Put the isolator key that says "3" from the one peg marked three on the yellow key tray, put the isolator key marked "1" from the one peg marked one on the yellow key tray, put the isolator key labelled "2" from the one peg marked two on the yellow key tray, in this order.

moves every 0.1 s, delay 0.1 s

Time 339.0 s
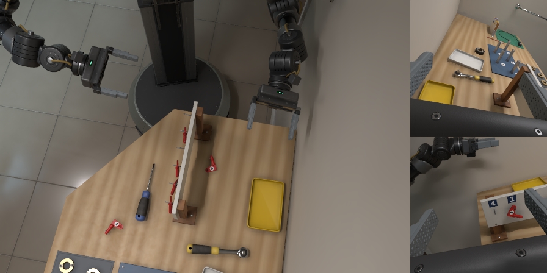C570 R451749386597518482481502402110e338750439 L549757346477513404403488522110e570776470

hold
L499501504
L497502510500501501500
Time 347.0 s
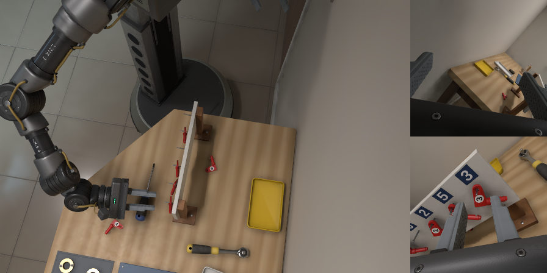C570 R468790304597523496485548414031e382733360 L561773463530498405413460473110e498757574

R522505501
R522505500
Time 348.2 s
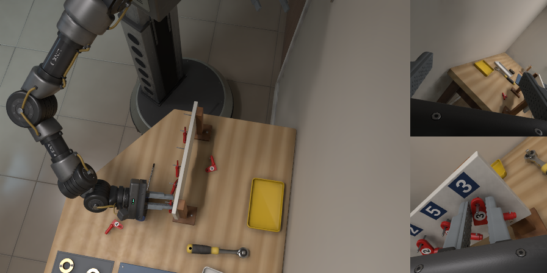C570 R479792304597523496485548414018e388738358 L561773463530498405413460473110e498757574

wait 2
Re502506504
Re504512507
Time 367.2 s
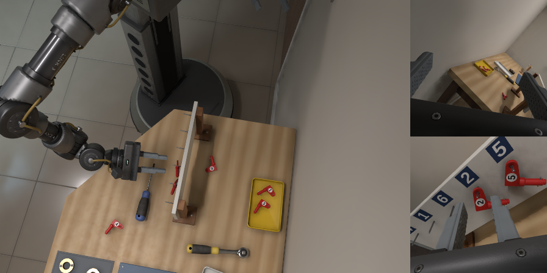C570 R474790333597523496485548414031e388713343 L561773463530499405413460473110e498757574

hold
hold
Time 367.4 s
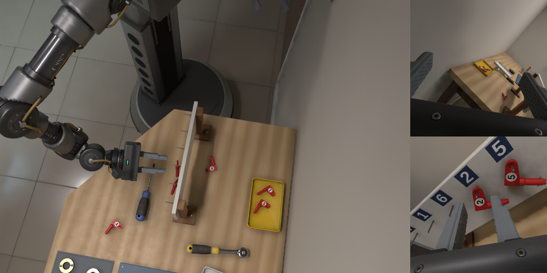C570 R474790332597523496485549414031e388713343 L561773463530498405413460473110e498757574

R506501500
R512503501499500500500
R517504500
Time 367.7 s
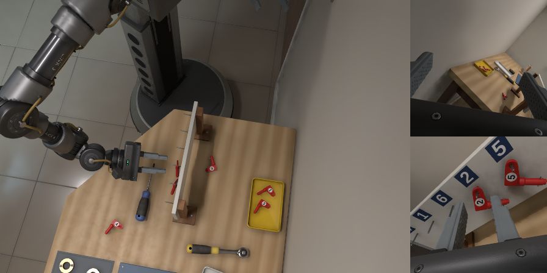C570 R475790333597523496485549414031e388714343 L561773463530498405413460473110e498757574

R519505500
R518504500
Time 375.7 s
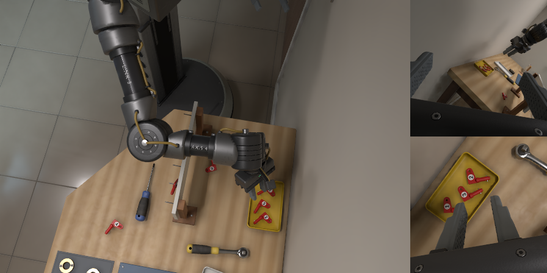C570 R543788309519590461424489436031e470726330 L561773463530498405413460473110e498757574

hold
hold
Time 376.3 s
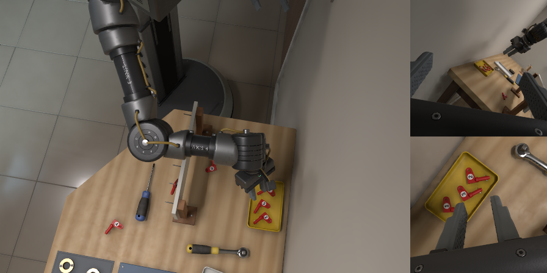C570 R543788309519590462424489436031e470726330 L561773463530498405413460473110e498757574

hold
hold
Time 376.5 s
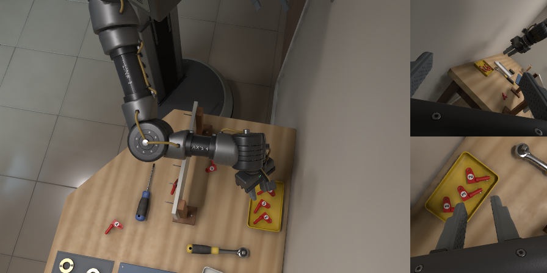C570 R543789309519590462424489436031e470726330 L561773463530498405413460473110e498757574

hold
hold
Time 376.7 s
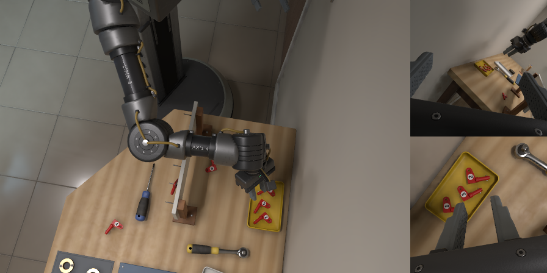C570 R543789309519590462424489436031e470726330 L561773463530498405413460473110e498757574

done
